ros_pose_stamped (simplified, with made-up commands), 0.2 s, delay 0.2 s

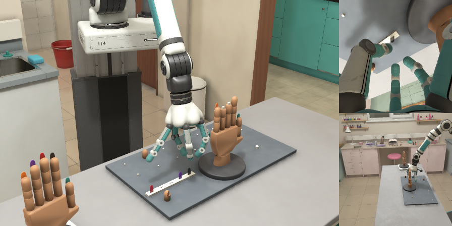R 655 102 93, 23 9 -97, 91 34 24, 31, tips 0 -23 147, 112 -37 129, 14 19 147, -14 20 146, -112 -37 130. Base. Camera 1578 -270 685, -86 29 -43, 32 95 1
pose: {position: {x: 0.6552, y: 0.1016, z: 0.0926}, orientation: {x: 0.565, y: 0.816, z: 0.101, w: 0.070}}
gripper: {position: 0.0309}
thumb: {thumb_x: 0.0000, thumb_y: -0.0229, thumb_z: 0.1468}
index: {index_x: 0.1124, index_y: -0.0370, index_z: 0.1294}
middle: {middle_x: 0.0135, middle_y: 0.0189, middle_z: 0.1467}
ring: {ring_x: -0.0142, ring_y: 0.0195, ring_z: 0.1463}
little: {little_x: -0.1120, little_y: -0.0366, little_z: 0.1299}
base: {forward: 0.0000, left: 0.0000, turn_left: 0.000}

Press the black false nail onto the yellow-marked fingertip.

pose: {position: {x: 0.6552, y: 0.1019, z: 0.0583}, orientation: {x: 0.565, y: 0.816, z: 0.102, w: 0.071}}
gripper: {position: 0.0163}
thumb: {thumb_x: 0.0000, thumb_y: -0.0147, thumb_z: 0.1468}
index: {index_x: 0.1117, index_y: -0.0363, index_z: 0.1297}
middle: {middle_x: 0.0087, middle_y: 0.0125, middle_z: 0.1468}
ring: {ring_x: -0.0107, ring_y: 0.0145, ring_z: 0.1463}
little: {little_x: -0.1130, little_y: -0.0370, little_z: 0.1289}
base: {forward: 0.0000, left: -0.0001, turn_left: 0.000}
